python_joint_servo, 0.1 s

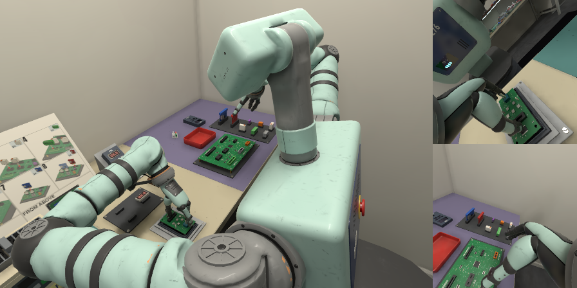R joints 8 114 39 145 156 -145 -129, 363 -354 205, 46 3 -89, -20 -97 -13, 81, tips 13 -10 103, 18 89 104, 3 90 105. L joints 92 39 -71 106 158 -116 -54, 366 42 37, 0 4 -100, 100 -1 0, 39, tips 13 -5 105, 13 -75 105, 5 -37 53. Torso joints 139. Base. Camera 48 362 564, 43 -72 -54, -86 -51 -2
right.servo_j([0.131, 1.992, 0.682, 2.529, 2.718, -2.539, -2.248])
right.gripper.move(0.081)
right.move_thumb(0.013, -0.010, 0.103)
right.move_index(0.018, 0.089, 0.104)
right.move_middle(0.003, 0.090, 0.105)
left.servo_j([1.603, 0.674, -1.235, 1.845, 2.764, -2.031, -0.934])
left.gripper.move(0.039)
left.move_thumb(0.013, -0.005, 0.105)
left.move_index(0.013, -0.075, 0.105)
left.move_middle(0.005, -0.037, 0.053)
torso.move(0.139)
base.move(0.000, 0.000, 0.000)

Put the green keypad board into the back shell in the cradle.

left.servo_j([1.593, 0.672, -1.238, 1.843, 2.753, -2.030, -0.939])
left.gripper.move(0.023)
left.move_thumb(0.013, -0.017, 0.105)
left.move_index(0.013, -0.062, 0.105)
